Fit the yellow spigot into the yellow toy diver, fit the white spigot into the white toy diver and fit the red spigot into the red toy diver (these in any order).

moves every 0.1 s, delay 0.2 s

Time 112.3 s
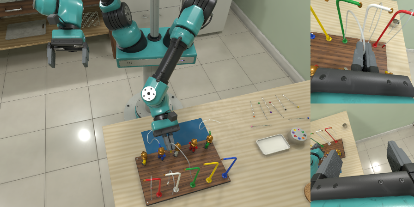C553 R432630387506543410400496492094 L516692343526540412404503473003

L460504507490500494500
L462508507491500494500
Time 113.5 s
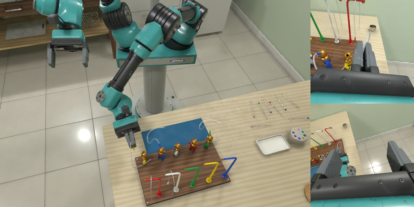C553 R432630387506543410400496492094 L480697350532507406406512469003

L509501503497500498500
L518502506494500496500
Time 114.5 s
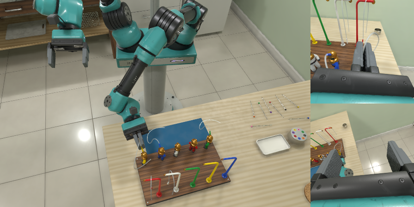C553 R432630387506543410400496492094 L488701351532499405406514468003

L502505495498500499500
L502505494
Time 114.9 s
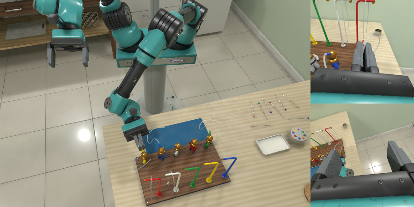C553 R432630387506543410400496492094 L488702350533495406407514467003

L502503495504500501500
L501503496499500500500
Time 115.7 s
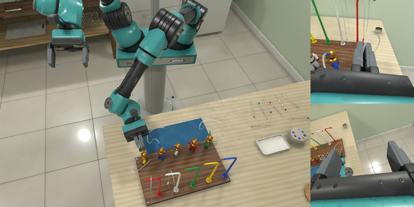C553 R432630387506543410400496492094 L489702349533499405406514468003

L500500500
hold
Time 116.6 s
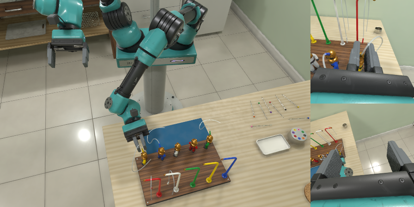C553 R432630387506543410400496492094 L489702349532500405406514468013

L496496513503499501500
L492491524507499503500
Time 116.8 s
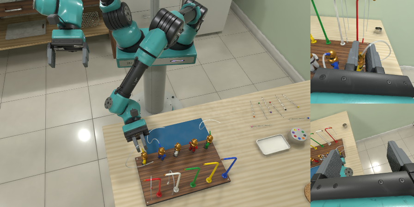C553 R432630387506543410400496492094 L489702349532500405406514468017

L493489524511499506500
L498489518514498508500
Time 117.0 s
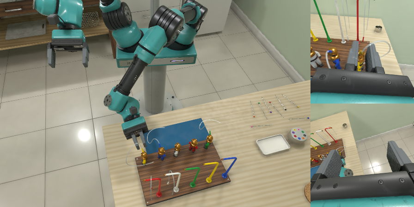C553 R432630387506543410400496492094 L488701353533503406406514468017

L501489511516498508500
L503489506516498508500
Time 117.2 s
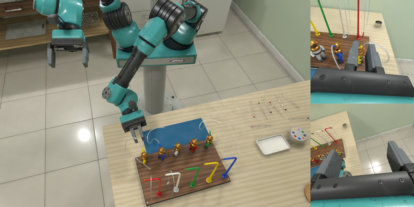C553 R432630387506543410400496492094 L486699357533510406406512468017

L505491503516498509500
L505491502517498509500
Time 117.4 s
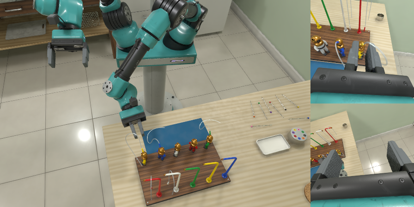C553 R432630387506543410400496491094 L487696360533526409406510468017

L504491502516498508500
L504490502516499508500
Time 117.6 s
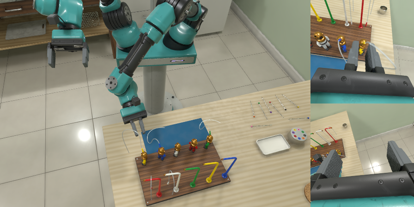C553 R432630387506543410400496492094 L488695361533539414406507468017

L506490500516499509500
L507491498516498509500
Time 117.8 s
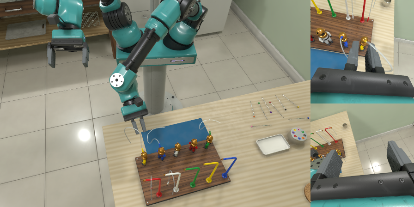C553 R432630387506543410400496492094 L488693361532548418406506467017

L511493492515498509500
L517496484513498509500
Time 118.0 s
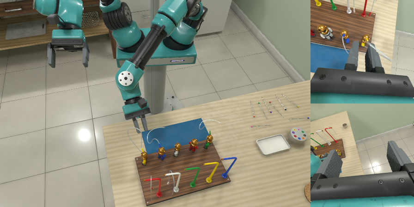C553 R432630387506543410400496492094 L490690362528562427406503467017

L524503472505499505500
L528511464497500501500
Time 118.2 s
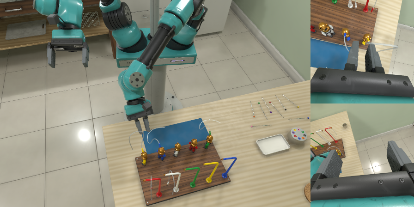C553 R432630387506543410400496492094 L492689359525572435406501465017

L528516462493500500500
L525518463493500500500
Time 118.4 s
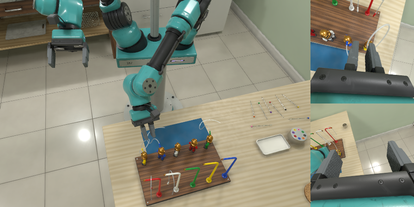C553 R432630387506543410400496492094 L498690353523574436406499465017

L520521467494500500500
L517524471496500499500
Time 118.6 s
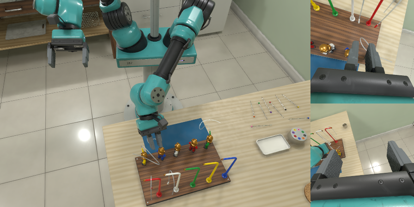C553 R432630387506543410400496492094 L504693344523570433406497465017

L512527475
L508526479
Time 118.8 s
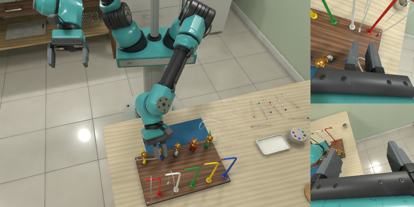C553 R432630387506543410400496492094 L507697339523568431406496465017

L505517488499500500500
L502506496
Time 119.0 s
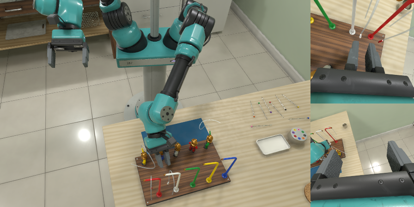C553 R432630387506543410400496492094 L510704332523567430406496465017

hold
hold
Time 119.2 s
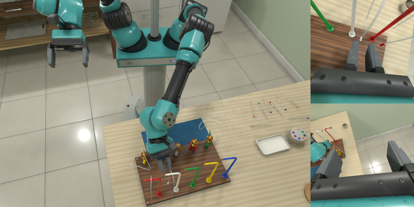C553 R432630387506543410400496492094 L511707330523567429406496465017

hold
hold
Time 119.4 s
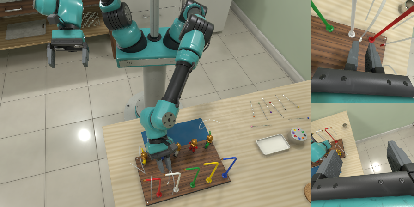C553 R432630387506543410400496492094 L511707330523567429406496465017

hold
hold
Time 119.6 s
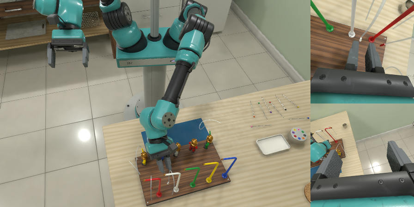C553 R432630387506543410400496492094 L511707330523567429406496465017

hold
hold
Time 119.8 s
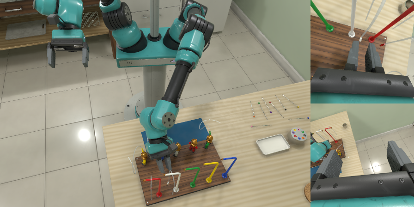C553 R432630387506543410400496492094 L511707330523567429406496465017

hold
hold
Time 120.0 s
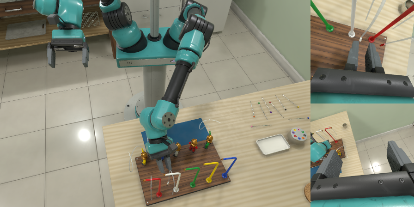C553 R432630387506543410400496492094 L511707330523567429406496465017

hold
hold
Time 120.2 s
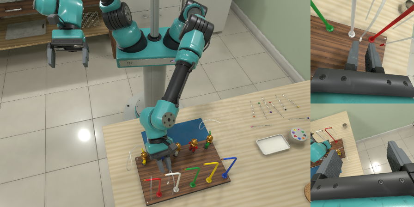C553 R432630387506543410400496492094 L511707330523567429406496465017

hold
hold
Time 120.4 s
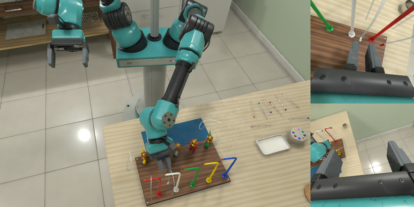C553 R432630387506543410400496492094 L511707330523567429406496465017

hold
hold
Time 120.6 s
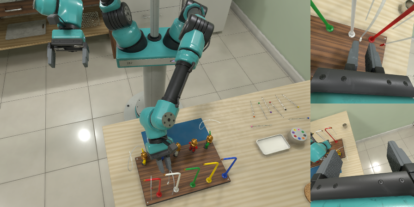C553 R432630387506543410400496492094 L511707330523567429406496465017

L503508491
L506516482
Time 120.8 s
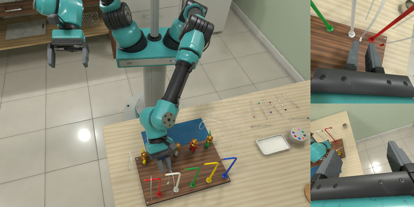C553 R432630387506543410400496492094 L511707330523567429406496465017

L507520481
L506517483
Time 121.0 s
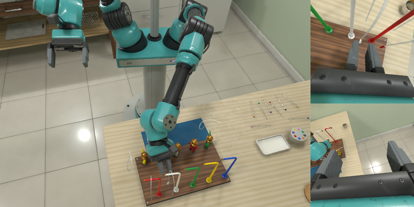C553 R432630387506543410400496492094 L512710327523567429406496465017

L505514486500500501500
L503509490
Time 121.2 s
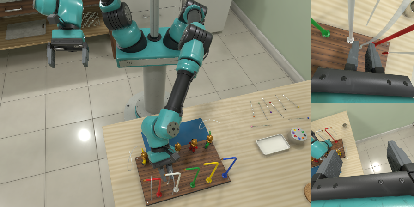C553 R432630387506543410400496492094 L513714324524567430406496465017

L502505495
hold
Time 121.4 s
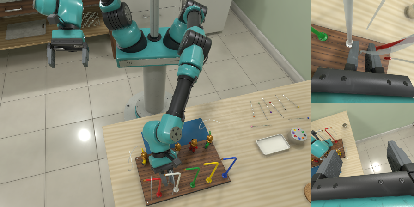C553 R432630387506543410400496492094 L514716321523567430407495465017

hold
L500499500499500500483
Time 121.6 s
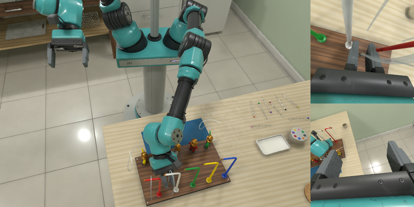C553 R432630387506543410400496492094 L515717320523567430407495465017

hold
L500500500
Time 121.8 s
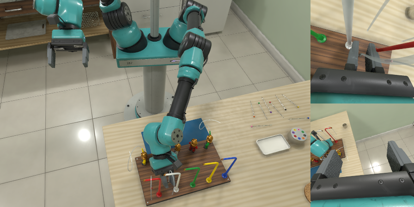C553 R432630387506543410400496492094 L515717320523567429407495465017

hold
hold
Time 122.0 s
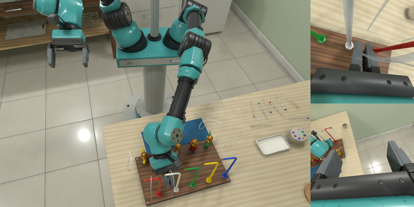C553 R432630387506543410400496492094 L515717320523567429407495465005

hold
hold
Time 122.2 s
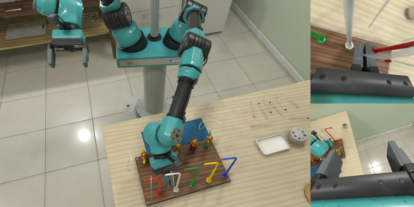C553 R432630387506543410400496492094 L515717320523567429407495465003

hold
hold
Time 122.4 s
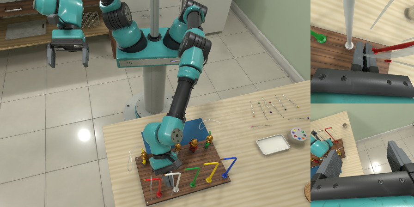C553 R432630387506543410400496492094 L515717320523567429407495465003

hold
hold
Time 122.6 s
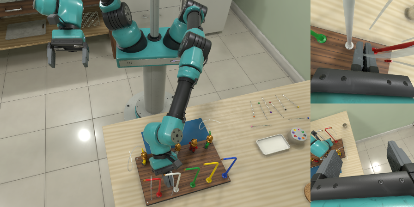C553 R432630387506543410400496492094 L515717320523567429407495465003

L497486508498498500500
L495471516495496499500
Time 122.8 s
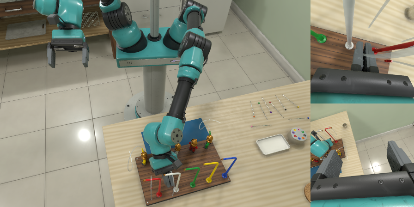C553 R432630387506543410400496492094 L515717320523567429407495465003

L494464520492495499500
L496468522491494499500
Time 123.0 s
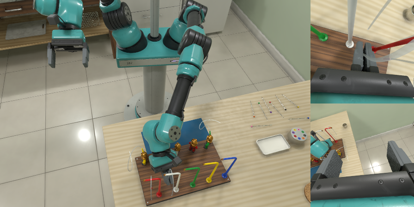C553 R432630387506543410400496492094 L514715321524566428407494464003

L499471524489492499500
L501476524487491499500
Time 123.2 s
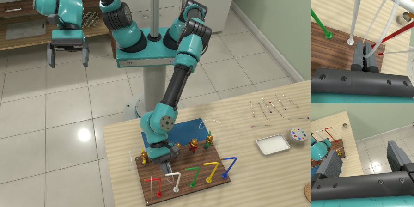C553 R432630387506543410400496492094 L513707325527561425408493461003

L503480523486491499500
L504484522486491499500
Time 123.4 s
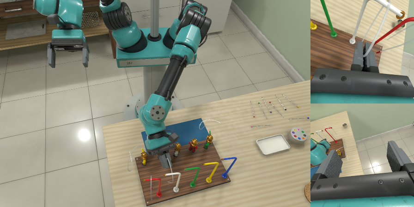C553 R432630387506543410400496492094 L513699332532553421411489456003

L505487522486490499500
L505489521486490499500
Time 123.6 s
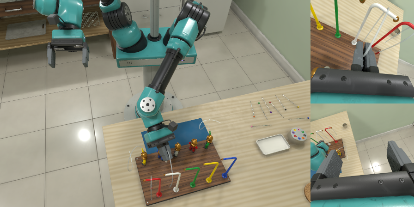C553 R432630387506543410400496492094 L513695337538544418414484451003

L505492521485490498500
L505495521485490498500
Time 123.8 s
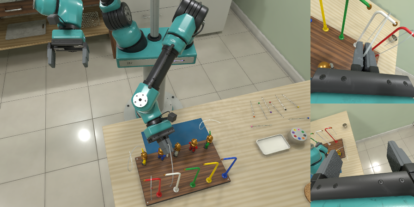C553 R432630387506543410400496492094 L514693341542537417417480448003

L505498521486490499500
L505502520486491499500
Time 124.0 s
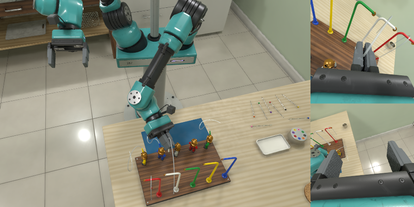C553 R432630387506543410400496492094 L515691346550525417421474445003

L504506520485491499500
L504509521485490499500
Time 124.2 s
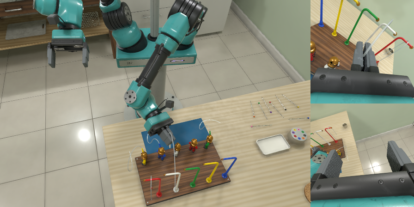C553 R432630387506543410400496492094 L517690351556516419425468442003

L505510521486490499500
L504511519487491498500
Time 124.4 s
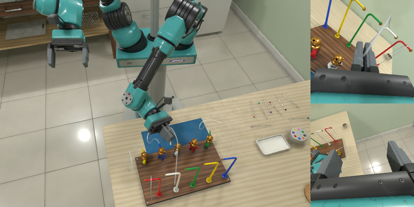C553 R432630387506543410400496492094 L517692355561506421428462441003

L502506511491495499500
L501503504497498500500
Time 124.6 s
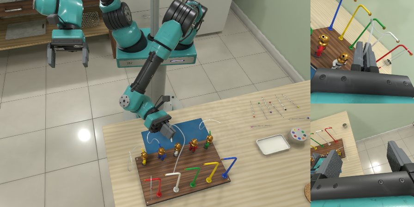C553 R432630387506543410400496492094 L518694360567498425432456441003

hold
hold
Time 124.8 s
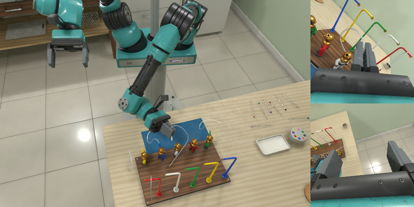C553 R432630387506543410400496492094 L519695362569494428434453441003

hold
hold
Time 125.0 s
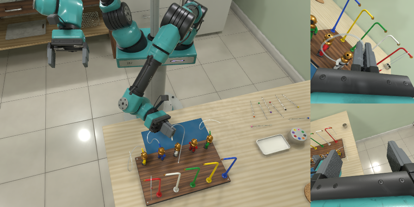C553 R432630387506543410400496492094 L519695362569494428434454441003

hold
hold
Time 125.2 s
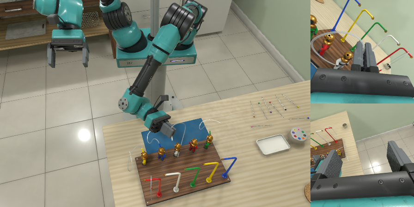C553 R432630387506543410400496492094 L519695362569494428434454441003

hold
hold
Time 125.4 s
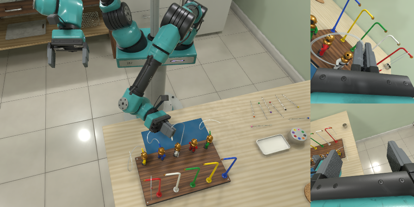C553 R432630387506543410400496492094 L519695362569494428434454441003

hold
L506506505497500499500
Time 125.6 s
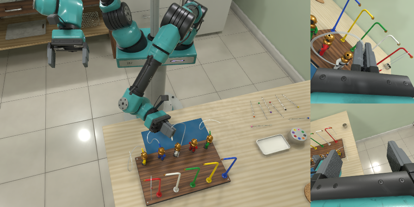C553 R432630387506543410400496492094 L519695362569494428434454441003

L511512509494499498500
L512514508494499498500
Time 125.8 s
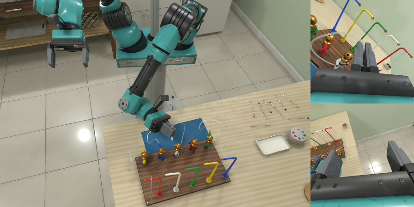C553 R432630387506543410400496492094 L519696362569493428434453441003

L509512504495499498500
L506508499
